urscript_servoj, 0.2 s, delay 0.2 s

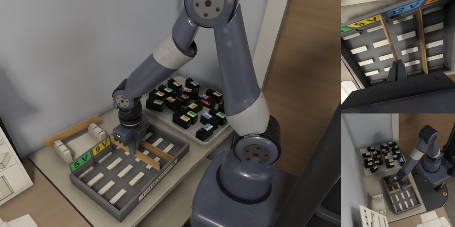R joints -10 31 108 -1 42 18, 414 60 88, -1 -1 -100, -14 -99 1, 3. Torso joints 499. Base. Camera 53 535 705, 35 -71 -62, -89 -46 3
servoj([-0.1700, 0.5350, 1.8810, -0.0087, 0.7315, 0.3147])
rq_move(249)
set_torso([0.499])
set_base([0.000, 0.000, 0.0000])

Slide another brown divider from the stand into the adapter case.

servoj([-0.1651, 0.5501, 1.8737, -0.0094, 0.7246, 0.3190])
rq_move(255)
